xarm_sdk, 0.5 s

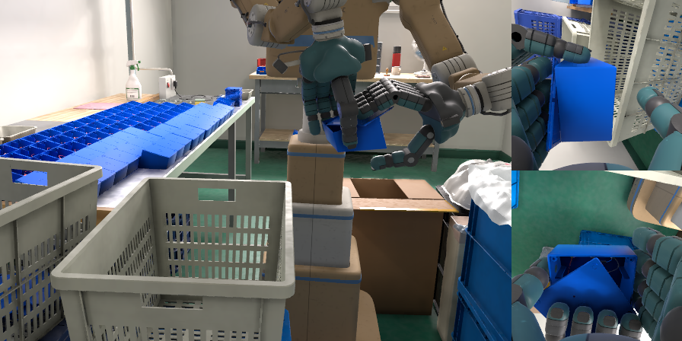R 621 51 1026, -12 18 -98, -97 -23 7, 93, tips 0 -66 180, 43 53 183, 14 53 183, -14 53 183, -43 53 183. L 606 119 1011, 3 -93 -36, -17 35 -92, 105, tips 0 67 180, 43 -64 183, 14 -64 183, -14 -64 183, -43 -64 183. Camera 1630 8 1204, -96 -12 -27, -13 99 1
right.set_servo_cartesian([621.1, 50.8, 1025.7, 175.6, 11.5, -77.3])
right.set_gripper_position(506)
right.move_thumb(0.0, -65.9, 180.1)
right.move_index(42.7, 53.0, 183.5)
right.move_middle(14.2, 53.1, 183.5)
right.move_ring(-14.2, 53.0, 183.5)
right.move_little(-42.7, 53.0, 183.5)
left.set_servo_cartesian([606.0, 119.0, 1011.4, -111.6, -8.3, -174.9])
left.set_gripper_position(569)
left.move_thumb(0.0, 66.8, 180.3)
left.move_index(42.7, -63.7, 183.4)
left.move_middle(14.2, -63.7, 183.4)
left.move_ring(-14.2, -63.7, 183.4)
left.move_little(-42.7, -63.7, 183.4)

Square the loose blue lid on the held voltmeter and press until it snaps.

right.set_servo_cartesian([621.1, 50.5, 1026.9, 175.8, 11.7, -77.2])
right.set_gripper_position(427)
right.move_thumb(0.0, -30.7, 176.6)
right.move_index(42.7, 36.4, 181.5)
right.move_middle(14.2, 35.4, 181.6)
right.move_ring(-14.2, 35.4, 181.6)
right.move_little(-42.7, 35.4, 181.5)
left.set_servo_cartesian([609.8, 115.8, 1012.8, -113.0, -3.1, -162.1])
left.set_gripper_position(565)
left.move_thumb(0.0, 67.0, 180.2)
left.move_index(42.7, -63.6, 183.1)
left.move_middle(14.2, -63.3, 183.8)
left.move_ring(-14.2, -63.3, 183.6)
left.move_little(-42.7, -61.3, 182.6)
